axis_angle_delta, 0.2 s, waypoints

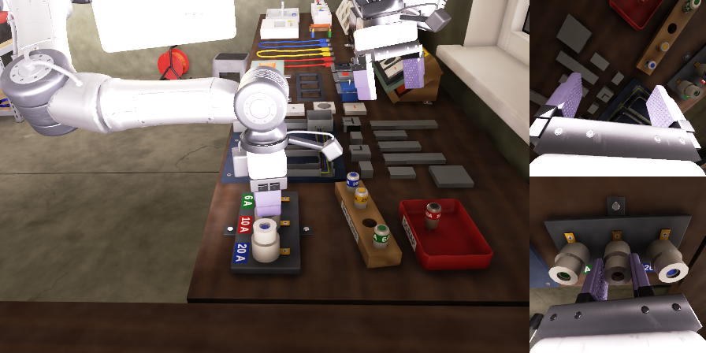R 543 75 64, 0 0 -100, 98 -20 0, 33. L 460 332 188, 32 5 -95, 16 -99 0, 94. Base. Camera 1066 -76 454, -81 23 -53, 30 95 -4

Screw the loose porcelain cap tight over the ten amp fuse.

right position: 0.0 0.0 -0.1; rotation: -0.03 -0.10 0.99 0.3; gripper: 4.3
left position: 0.0 0.0 0.0
base: 0.0 0.0 0.0
